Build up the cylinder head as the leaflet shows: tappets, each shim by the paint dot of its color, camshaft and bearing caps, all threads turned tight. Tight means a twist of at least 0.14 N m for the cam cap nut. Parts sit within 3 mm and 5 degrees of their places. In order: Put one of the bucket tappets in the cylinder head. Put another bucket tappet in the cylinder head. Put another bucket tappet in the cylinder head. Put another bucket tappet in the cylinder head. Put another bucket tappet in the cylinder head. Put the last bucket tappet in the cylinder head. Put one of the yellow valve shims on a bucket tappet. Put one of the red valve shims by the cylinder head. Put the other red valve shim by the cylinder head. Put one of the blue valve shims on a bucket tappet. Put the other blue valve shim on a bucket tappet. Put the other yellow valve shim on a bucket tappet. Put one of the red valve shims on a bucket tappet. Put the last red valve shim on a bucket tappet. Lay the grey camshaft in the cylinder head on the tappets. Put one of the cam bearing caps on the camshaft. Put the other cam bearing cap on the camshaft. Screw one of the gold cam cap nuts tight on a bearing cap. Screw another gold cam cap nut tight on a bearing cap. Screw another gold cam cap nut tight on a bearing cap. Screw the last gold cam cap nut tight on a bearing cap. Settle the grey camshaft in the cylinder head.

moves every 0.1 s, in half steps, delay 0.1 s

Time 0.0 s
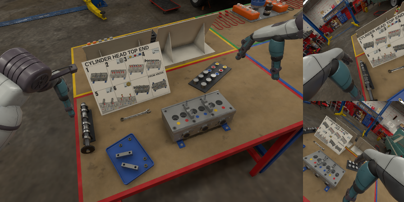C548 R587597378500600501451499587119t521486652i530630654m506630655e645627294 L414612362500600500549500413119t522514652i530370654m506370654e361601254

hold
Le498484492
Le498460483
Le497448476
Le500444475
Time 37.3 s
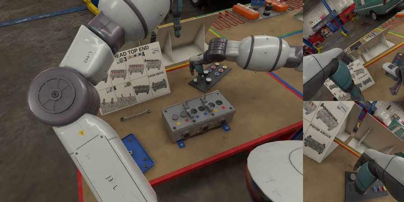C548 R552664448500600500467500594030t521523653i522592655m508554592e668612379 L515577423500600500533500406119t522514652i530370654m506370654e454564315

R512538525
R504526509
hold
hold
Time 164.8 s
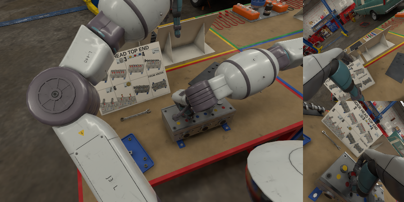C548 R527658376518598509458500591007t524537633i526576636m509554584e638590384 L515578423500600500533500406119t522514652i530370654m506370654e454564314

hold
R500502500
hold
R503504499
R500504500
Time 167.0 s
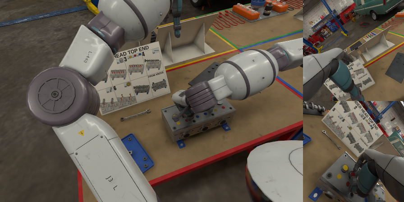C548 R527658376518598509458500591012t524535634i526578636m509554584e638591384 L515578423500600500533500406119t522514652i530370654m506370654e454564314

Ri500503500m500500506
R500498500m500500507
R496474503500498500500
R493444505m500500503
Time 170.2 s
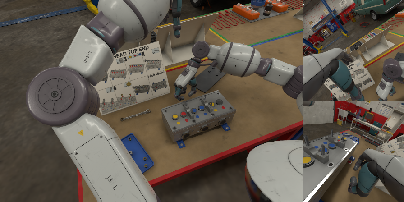C548 R535673412509598482411500455013t524535633i526582636m509554593e649634386 L515578423500600500533500406119t522514652i530370654m506370654e454564314

hold
hold
Ri501498501
hold
hold
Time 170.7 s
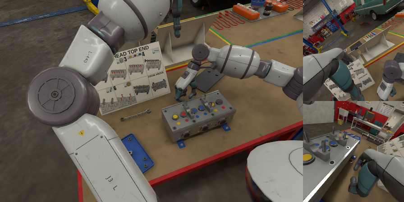C548 R535675412509598482411500455013t524535634i526581636m509554593e649635386 L515578423500600500533500406119t522514652i530370654m506370654e454564314

Ri501498501
Ri500503502
hold
Ri500503502
Ri500503501
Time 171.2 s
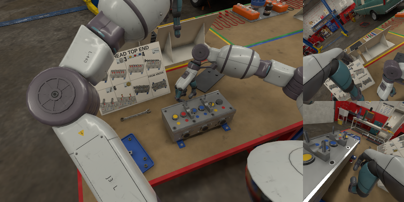C548 R535675412509598482411500455013t524535634i527583639m509554593e649635386 L515578423500600500533500406119t522514652i530370654m506370654e454564314

Ri500503501
Ri501503501
Ri501504501
hold
Ri501504501
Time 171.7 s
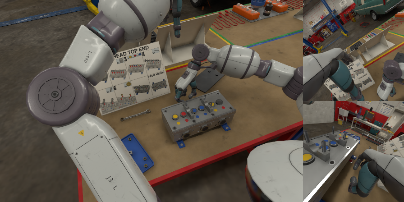C548 R535675412509598482411500455015t524535634i528586640m509554593e649635386 L515578423500600500533500406119t522514652i530370654m506370654e454564314

Rt516507503i501512503m499501507
Rt544527499i502537507m498513538
Rt558550486i506571490m496566561
Rt545566468i508572477m498619535
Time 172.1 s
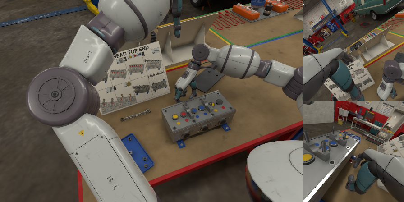C548 R535675412509598482411500455016t542542637i529603645m508555605e649635386 L515578423500600500533500406119t522514652i530370654m506370654e454564314

Rt511568458i507548475m500620493
Rt497551461i504517487
Rt497522478i501504495m501515490
Rt500502498i501496503m500489509
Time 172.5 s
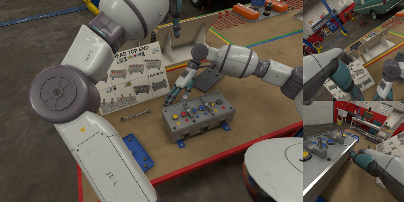C548 R534676414509598480410500456036t575623597i537674623m506683632e649636387 L515579424500600500533500406119t522514652i530370654m506370654e454564315

Rt503488511i502487512m500439527
Rt497478520i503471523m501385498
Rt484471522i502468522m501385448
Rt477477517m500428429
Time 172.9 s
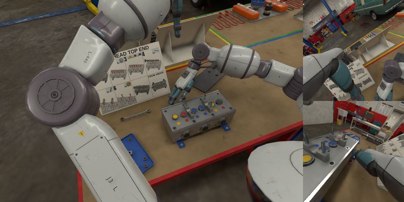C548 R535675412509598481410500456000t566614607i540654640m508592650e649635386 L515578423500600500533500406119t522514652i530370654m506370654e454564314

Rt481488508m500480451
Rt492497499i500495502
Rt498497499m500500492
R498504499m500501494
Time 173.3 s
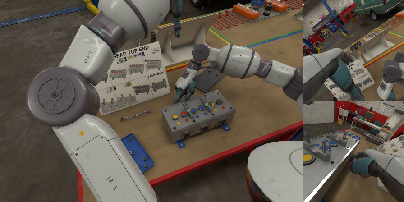C548 R535675412509598482411500455000t545599617i540637649m507549586e649635386 L515577422500600500533500406119t522514652i530370654m506370654e454564314

R490514490t500497501
R481526481t500499500
R487528482
R496524491
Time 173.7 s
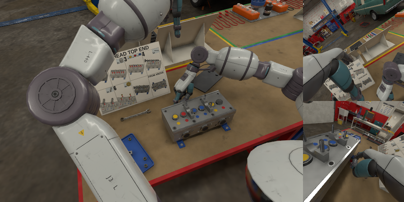C548 R532679409509598482411500455000t545596617i540636649m507550580e648638386 L515578423500600500533500406119t522514652i530370654m506370654e454564314

R501516498
R502510501
R500504500
hold
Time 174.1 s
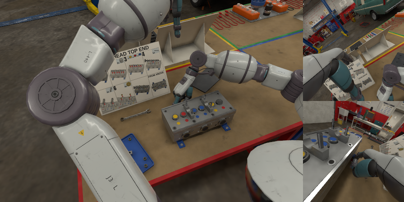C548 R532682409509598482411500455000t545596617i540636649m507550580e649639386 L515578423500600500533500406119t522514652i530370654m506370654e454564314

hold
hold
R502502501
hold
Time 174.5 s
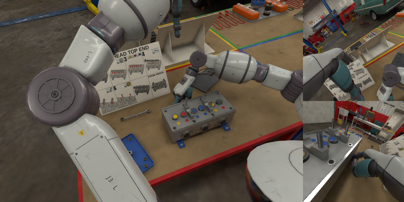C548 R532682409509598482411500455000t545596617i540636649m507550580e649639386 L515578423500600500533500406119t522514652i530370654m506370654e454564314

R501504498
hold
R500504500
R500504500
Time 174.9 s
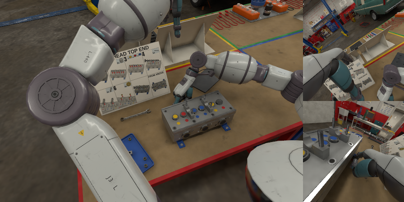C548 R532683408509598482411500455000t545596617i540636649m507550580e649639386 L515578423500600500533500406119t522514652i530370654m506370654e454564314

hold
R498502504
R495504509
R495504513
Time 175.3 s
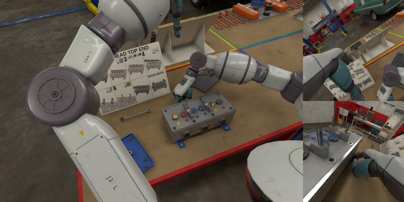C548 R532683409509598482411500455000t545596617i540636649m507550580e649640386 L515578423500600500533500406119t522514652i530370654m506370654e454564314

R494504515
R494504520
R494504520
R491504520
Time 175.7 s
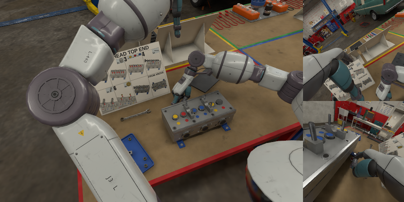C548 R531684413509598482411500455000t545596617i541637649m507550580e645641387 L515578423500600500533500406119t522514652i530370654m506370654e454564314

R491506520
R492506523i499499501
R493506521
R492506519i498498502
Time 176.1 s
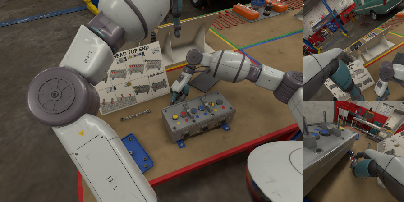C548 R529684417508598481411499455000t545596617i542638649m507550580e642641387 L515578422500600500533500406119t522514652i530370654m506370654e454564314

R494506515i497497502
R497506510
Ri497499501
Ri497498501
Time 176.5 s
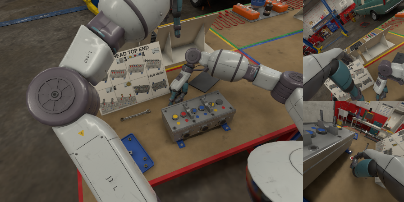C548 R528684419508598481411498455000t545596617i541639649m507550580e639641388 L515578422500600500533500406119t522514652i530370654m506370654e454564314

hold
hold
R499496502501500498500i498497500
R499488502
R496476498504502497500i499497500
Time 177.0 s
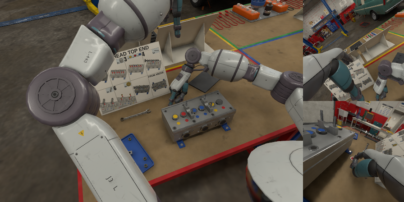C548 R528684420508598481411498455000t545596617i539637650m507550580e639641388 L515578423500600500533500406119t522514652i530370654m506370654e454564314

R490466493i501499500
R476466480508504502500i501500500
R462476468513506505500e509484500
R451484460517510507500i501501500e509484500
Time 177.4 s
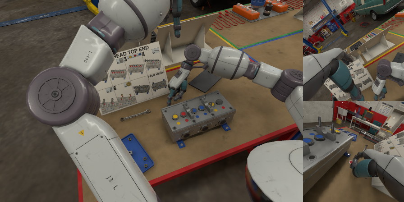C548 R524677417507599485410500457000t545596617i539636649m507550580e640638388 L515578423500600500533500406119t522514652i530370654m506370654e454564314

R444490456518510509500e507490499
R449494459518508509500
R461494467514508508500
R478496481
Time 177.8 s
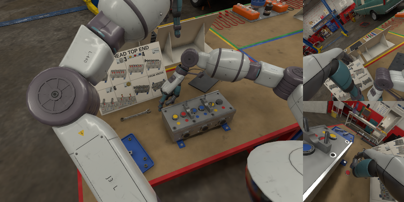C548 R513675409501600498407501463000t545596617i540636649m507550580e640635388 L515578423500600500533500406119t522514652i530370654m506370654e454564314

hold
hold
R500500500
hold
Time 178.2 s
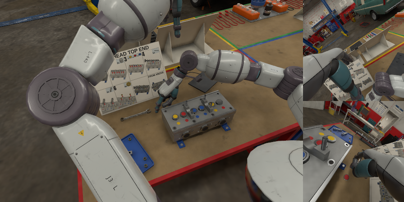C548 R511675407500600500407500464000t545596617i540636649m507550580e640636388 L515578423500600500533500406119t522514652i530370654m506370654e454564314

Rt499492510i497499501m500500501
Rt496467528i491497502m501501504
Rt488422538i489495503m501501507
Rt484409527i488494503m501504510
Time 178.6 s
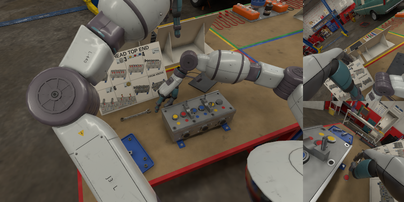C548 R511675407500600500407500464000t543578636i534635651m508550583e640636388 L515578423500600500533500406119t522514652i530370654m506370654e454564314

Rt484430510i491495502m500503508
Rt487459496i493497501m500503506
Rt492481495
hold
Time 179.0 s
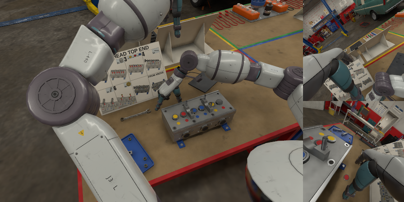C548 R511675407500600500407500464078t524494654i523629653m508554592e640636388 L515578423500600500533500406119t522514652i530370654m506370654e454564314

hold
hold
Rt500499500
Rt500502501i500499500
R500500500502500501500t500510501i499496501
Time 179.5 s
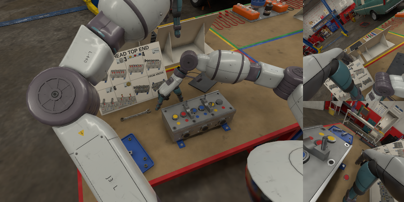C548 R511675407500600500407500464085t521486652i522627654m508554593e640636388 L515578423500600500533500406119t522514652i530370654m506370654e454564314

R500502500t500513502i499493501
Ri500493500
R500502500t500508500i500493499
R500502500t500509499i500495498
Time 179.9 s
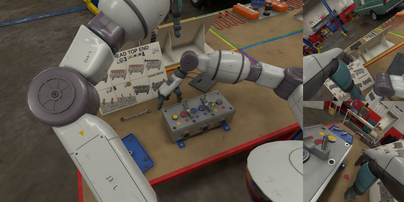C548 R511675407499600500407500464065t521500654i522614656m508554593e640636388 L515578423500600500533500406119t522514652i530370654m506370654e454564314

R500502500t500510500i500495499
R500502500t500509500i500493500
R501502498t500509496i500490497
R501504498t501510488i501489490
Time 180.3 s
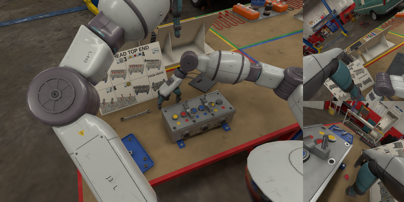C548 R511676407499600500407500464048t522512653i522606654m508554593e641636388 L515578423500600500533500406119t522514652i530370654m506370654e454564314

Rt502510484i502490485
R500502500t502507485i503491484
R500502500t501507490i502491490
Rt501508495i502491495
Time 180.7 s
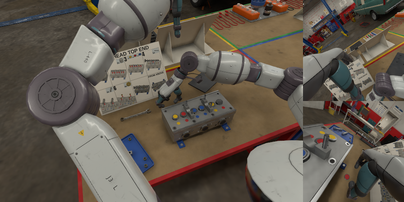C548 R511676407499600500407500464029t524523635i525592636m508554593e641636388 L515578423500600500533500406119t522514652i530370654m506370654e454564314

R500502500t500508498i501490499
R500504500t500508500i500495500
Ri500496500
R501502498t500501500
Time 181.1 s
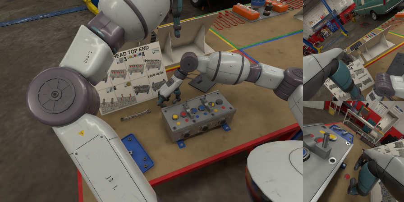C548 R511677407499600500407500464017t524532634i526583635m508554593e641637388 L515578423500600500533500406119t522514652i530370654m506370654e454564314

R499502497t500500499
R499504497t500501499
R500504500i501496499m500500499
R500504500t500501500i500499500m501500500
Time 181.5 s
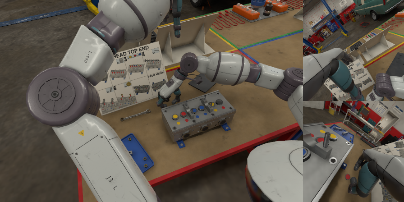C548 R511678407500600500407500464014t524534633i526581635m508554593e641637388 L515578423500600500533500406119t522514652i530370654m506370654e454564314

R500506500t500501500i500498500m500500499
R501506498i499502501m500500501
R501506498
R501506498
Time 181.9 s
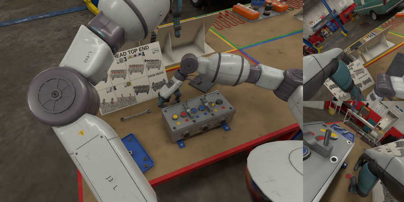C548 R511679406499600500407500464012t524535633i526581635m509554593e641638388 L515578423500600500533500406119t522514652i530370654m506370654e454564314

R501508498
R501508498
R501508498
R501510498
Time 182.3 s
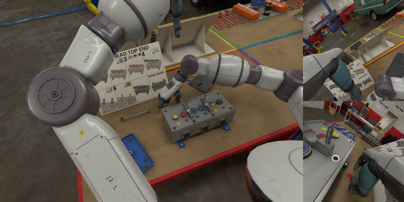C548 R512681406499600500407500464013t524535633i526582636m508554593e642639388 L515578423500600500533500406119t522514652i530370654m506370654e454564314

R501512498e503498499
R501510498
hold
hold
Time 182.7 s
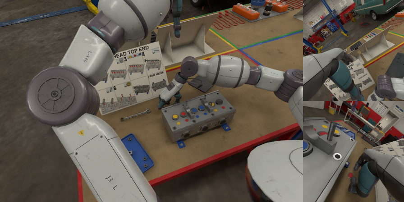C548 R512683406500600500407500464013t524535633i526582636m508554593e642639388 L515578423500600500533500406119t522514652i530370654m506370654e454564314

hold
R500502500
R501506498
R501510498
R501510498
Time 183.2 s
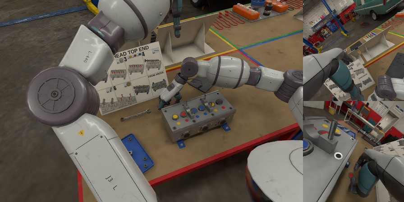C548 R512683405499600500407500464013t524535633i526582636m508554593e642639387 L515578423500600500533500406119t522514652i530370654m506370654e454564314

R499510497
R499510497
R501508498
R500506500
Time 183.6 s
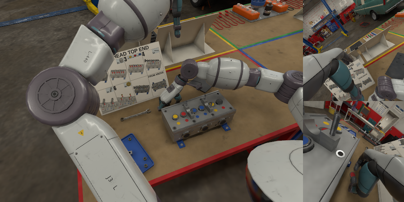C548 R512686405500600500407500464013t524535633i526582636m508554593e642640387 L515578423500600500533500406119t522514652i530370654m506370654e454564314

R500506500
R500506500
R500506500
R500506500
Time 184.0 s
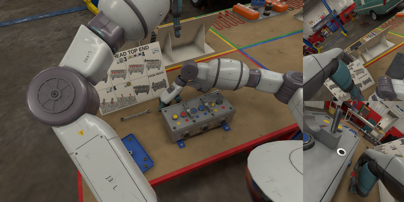C548 R512687405499600500407500464013t524535633i526582635m508554593e642641387 L515578423500600500533500406119t522514652i530370654m506370654e454564314

R500500500
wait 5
Rt500502500i500498500
Rt500505500i501495500
hold
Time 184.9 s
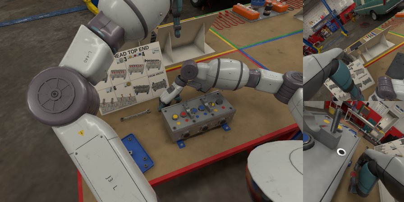C548 R512687405499600500407500464011t524536633i526581635m508554593e642641387 L515578423500600500533500406119t522514652i530370654m506370654e454564314

Ri501495500
Rt500498500i500498500
Ri500498499m500500499
Rt500501499i500497498m500499496
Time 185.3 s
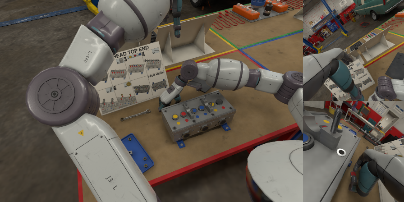C548 R512687405499600500407500464007t524538633i527577636m508554593e642641387 L515578423500600500533500406119t522514652i530370654m506370654e454564314

Rt501503499i501496499
R502496501m500500496
R502490501m500500496
R500486500t500504499m500500496
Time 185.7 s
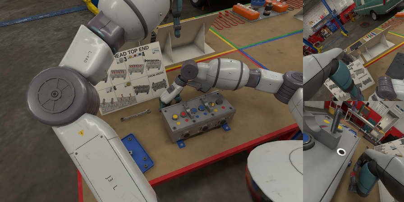C548 R512686405499600500407500464007t524537633i527575636m509554588e642641387 L515578423500600500533500406119t522514652i530370654m506370654e454564314

Ri500496498m500500496
Rm500500496
hold
R500500500m500501497
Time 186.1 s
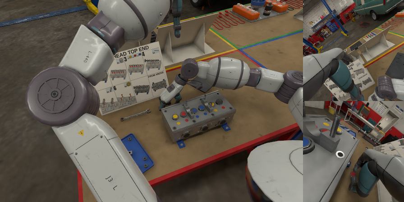C548 R512685405499600500407500464007t524537633i526575635m509554584e642640387 L515578423500600500533500406119t522514652i530370654m506370654e454564314

Re499490502
Re501470503
Re503450504
Re503440504
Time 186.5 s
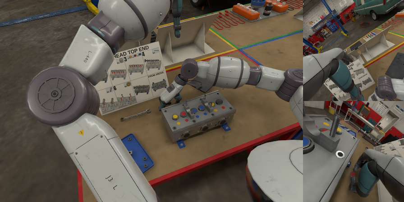C548 R512685405500600500407500464008t524537633i526575635m509555581e643638388 L515578423500600500533500406119t522514652i530370654m506370654e454564314

Re501442503
Re499442502
Re496440500
Re494442499
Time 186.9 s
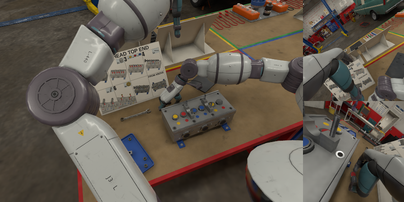C548 R512685405500600500407500464008t524537633i526575635m509555581e643625388 L515578423500600500533500406119t522514652i530370654m506370654e454564314

Re492444498
Re490448497
hold
hold
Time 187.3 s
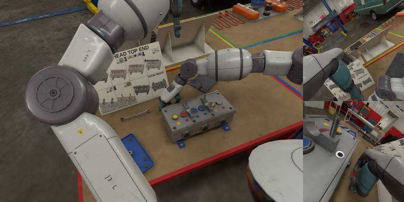C548 R512684405499600501407500464008t524537633i526575635m509555581e641611387 L515577423500600500533500406119t522514652i530370654m506370654e453563314

hold
hold
hold
hold
R500480504 Le504508502
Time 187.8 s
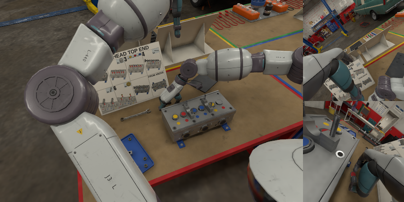C548 R512685405499600500407500464008t524537633i526575635m509555581e641611387 L515578423500600500533500406119t522514652i530370654m506370654e453563314

R500460509500502500500
R507444508499512497500
R512432507501522498500e523450487
R522430501500526500500e536438481
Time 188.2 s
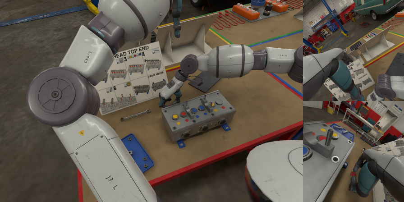C548 R513675407500600500405500470008t524537633i526575635m509555581e644606386 L515578423500600500533500406119t522514652i530370654m506370654e454564314

R529432497500528500500
R528442499500526500500
R526454498500524500500
R529454497500524500500
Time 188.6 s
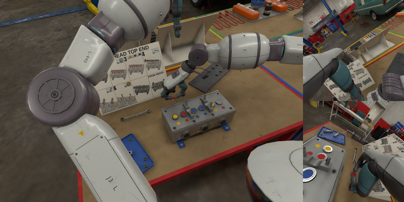C548 R518663406500600500401500488008t524537633i526575635m509555581e650597382 L515577422500600500533500406119t522514652i530370654m506370654e454564314

R535446494500526500500e541448470
R546442491500530500500
R554440488500534500500e559462462
R557450487499532497500e562492470
